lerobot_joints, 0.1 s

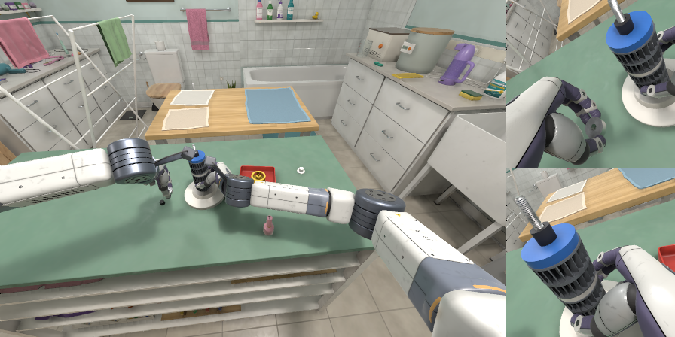R joints 62 17 -82 94 8 -52 133, 618 123 909, 27 78 -57, 94 -33 0, 49, tips 16 13 124, 24 77 125, 6 77 125, -10 43 56, -22 42 51. L joints 91 53 -95 121 51 -85 90, 532 212 956, 0 0 -100, -95 -32 0, 22, tips 15 -27 124, 24 -63 125, 6 -64 126, -10 -43 56, -22 -42 51. Torso joints 669. Base. Camera 132 -8 1387, 74 -7 -67, -9 -100 0
{"right_j1.pos": 61.6, "right_j2.pos": 17.0, "right_j3.pos": -82.3, "right_j4.pos": 93.6, "right_j5.pos": 8.4, "right_j6.pos": -52.3, "right_j7.pos": 133.5, "right_grip.pos": 51, "right_thumb_x.pos": 16.2, "right_thumb_y.pos": 13.3, "right_thumb_z.pos": 124.2, "right_index_x.pos": 24.3, "right_index_y.pos": 76.8, "right_index_z.pos": 125.0, "right_middle_x.pos": 6.4, "right_middle_y.pos": 77.0, "right_middle_z.pos": 125.3, "right_ring_x.pos": -10.3, "right_ring_y.pos": 42.9, "right_ring_z.pos": 55.8, "right_little_x.pos": -21.9, "right_little_y.pos": 41.6, "right_little_z.pos": 50.7, "left_j1.pos": 91.3, "left_j2.pos": 52.5, "left_j3.pos": -95.1, "left_j4.pos": 120.9, "left_j5.pos": 51.5, "left_j6.pos": -85.2, "left_j7.pos": 90.3, "left_grip.pos": 22, "left_thumb_x.pos": 15.3, "left_thumb_y.pos": -27.0, "left_thumb_z.pos": 124.3, "left_index_x.pos": 24.0, "left_index_y.pos": -63.5, "left_index_z.pos": 125.5, "left_middle_x.pos": 6.0, "left_middle_y.pos": -63.7, "left_middle_z.pos": 126.0, "left_ring_x.pos": -10.0, "left_ring_y.pos": -42.9, "left_ring_z.pos": 55.9, "left_little_x.pos": -21.8, "left_little_y.pos": -41.7, "left_little_z.pos": 50.6, "t1.pos": 668.9, "forward.pos": 0.0, "left.pos": 0.0, "turn_left.pos": 0.0}

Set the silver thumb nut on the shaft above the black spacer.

{"right_j1.pos": 61.7, "right_j2.pos": 17.0, "right_j3.pos": -82.4, "right_j4.pos": 93.4, "right_j5.pos": 8.7, "right_j6.pos": -52.4, "right_j7.pos": 133.3, "right_grip.pos": 35, "right_thumb_x.pos": 15.7, "right_thumb_y.pos": 37.1, "right_thumb_z.pos": 119.6, "right_index_x.pos": 23.2, "right_index_y.pos": 66.3, "right_index_z.pos": 123.3, "right_middle_x.pos": 5.8, "right_middle_y.pos": 65.9, "right_middle_z.pos": 122.4, "right_ring_x.pos": -10.5, "right_ring_y.pos": 43.2, "right_ring_z.pos": 55.6, "right_little_x.pos": -21.2, "right_little_y.pos": 40.8, "right_little_z.pos": 51.2, "left_j1.pos": 96.0, "left_j2.pos": 46.9, "left_j3.pos": -92.1, "left_j4.pos": 116.8, "left_j5.pos": 58.0, "left_j6.pos": -95.1, "left_j7.pos": 96.5, "left_grip.pos": 7, "left_thumb_x.pos": 16.1, "left_thumb_y.pos": -41.5, "left_thumb_z.pos": 121.0, "left_index_x.pos": 22.9, "left_index_y.pos": -57.3, "left_index_z.pos": 123.9, "left_middle_x.pos": 5.7, "left_middle_y.pos": -55.0, "left_middle_z.pos": 122.8, "left_ring_x.pos": -10.1, "left_ring_y.pos": -43.5, "left_ring_z.pos": 55.6, "left_little_x.pos": -21.4, "left_little_y.pos": -41.7, "left_little_z.pos": 50.5, "t1.pos": 667.1, "forward.pos": 0.0, "left.pos": 0.1, "turn_left.pos": 0.0}
